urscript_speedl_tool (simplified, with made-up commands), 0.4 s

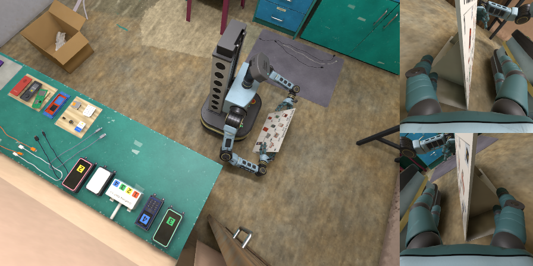R 540 1616 414, 44 29 85, 71 46 -53, 109, tips 19 -64 132, 19 61 133, -19 62 133, -19 -61 133. L 703 1615 733, -43 28 -86, -84 -46 27, 112, tips 19 66 131, 19 -66 131, -19 -66 131, -19 66 131. Base. Camera 1774, -1 95 32, 100 1 0

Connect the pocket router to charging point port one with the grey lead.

right: speedl(in_tool([0.003, 0.003, -0.020, 0.00, 0.00, 0.00]), a=5)
right: rq_move(46)
right: set_thumb([0.000, 0.031, -0.001])
right: set_index([0.000, -0.030, 0.000])
right: set_middle([0.000, -0.031, 0.000])
right: set_ring([0.000, 0.030, 0.000])
left: speedl(in_tool([0.002, -0.002, -0.022, 0.00, 0.00, 0.00]), a=5)
left: rq_move(48)
left: set_thumb([0.000, -0.033, 0.003])
left: set_index([0.000, 0.031, 0.000])
left: set_middle([0.000, 0.028, 0.000])
left: set_ring([0.000, -0.031, 0.000])
set_base([0.000, 0.000, 0.000])
